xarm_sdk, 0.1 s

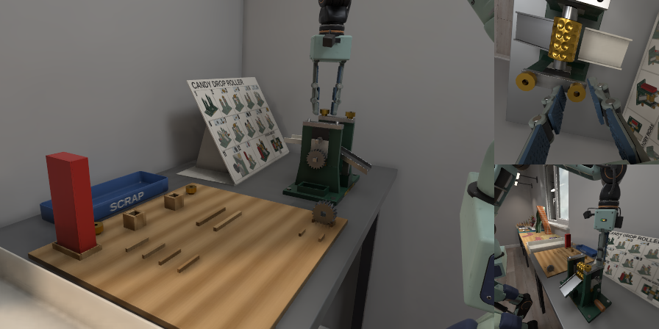R 435 -393 205, 0 0 -100, 88 48 0, 36. Base. Camera 150 548 312, 47 -84 -28, -87 -49 3
arm.set_servo_cartesian([435.4, -393.4, 205.1, -179.7, 0.0, 118.9])
arm.set_gripper_position(223)
base.move(0.0, 0.0, 0.0)

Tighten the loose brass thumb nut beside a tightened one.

arm.set_servo_cartesian([435.2, -393.3, 205.0, -179.7, 0.0, 118.7])
arm.set_gripper_position(75)
base.move(-0.2, -0.1, 0.0)
